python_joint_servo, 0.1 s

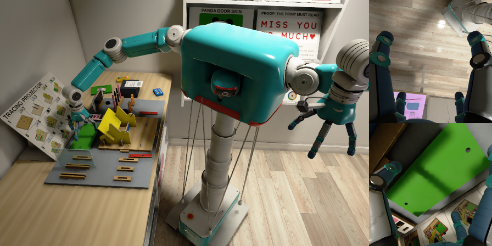R joints 42 69 -67 62 90 -62 54, 439 -575 76, -1 -1 -100, 59 -81 0, 108, tips 0 -61 123, 91 0 111, 0 61 123, -93 0 110. L joints 11 110 17 127 -56 99 -45, 265 390 464, 0 0 -100, 0 -100 0, 126, tips 0 73 123, 73 0 123, 0 -73 123, -73 0 123. Torso joints 600. Base. Camera 829 377 862, -61 -47 -63, -62 78 2
right.servo_j([0.737, 1.202, -1.162, 1.088, 1.575, -1.089, 0.945])
right.gripper.move(0.108)
right.move_thumb(0.000, -0.061, 0.123)
right.move_index(0.091, 0.000, 0.111)
right.move_middle(0.000, 0.061, 0.123)
right.move_ring(-0.093, 0.000, 0.110)
left.servo_j([0.199, 1.916, 0.305, 2.224, -0.986, 1.728, -0.789])
left.gripper.move(0.126)
left.move_thumb(0.000, 0.073, 0.123)
left.move_index(0.073, 0.000, 0.123)
left.move_middle(0.000, -0.073, 0.123)
left.move_ring(-0.073, 0.000, 0.123)
torso.move(0.600)
base.move(0.000, 0.000, 0.000)

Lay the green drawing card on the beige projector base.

right.servo_j([0.736, 1.193, -1.162, 1.074, 1.575, -1.085, 0.938])
right.move_thumb(0.000, -0.060, 0.123)
right.move_index(0.093, 0.000, 0.109)
right.move_ring(-0.097, 0.000, 0.106)
left.servo_j([0.198, 1.918, 0.304, 2.223, -0.986, 1.727, -0.790])
